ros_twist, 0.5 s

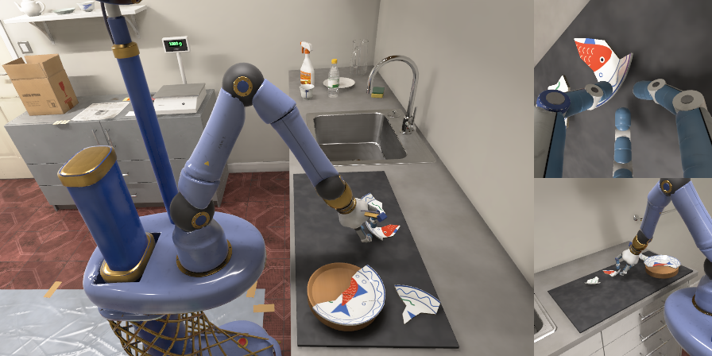R 536 101 49, 49 22 -84, -76 -36 -54, 26, tips 0 -21 147, 18 10 146, -18 11 146. Base. Camera 325 -633 767, -9 81 -57, 100 5 -7

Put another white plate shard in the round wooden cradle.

twist: {linear: {x: 0.027, y: 0.018, z: -0.032}, angular: {x: 0.01, y: 0.00, z: 0.00}}
gripper: {position: 0.015}
thumb: {thumb_x: 0.000, thumb_y: 0.011, thumb_z: 0.000}
index: {index_x: -0.009, index_y: -0.005, index_z: 0.000}
middle: {middle_x: 0.009, middle_y: -0.005, middle_z: 0.000}
cmd_vel: {linear: {x: 0.000, y: 0.000}, angular: {z: 0.000}}
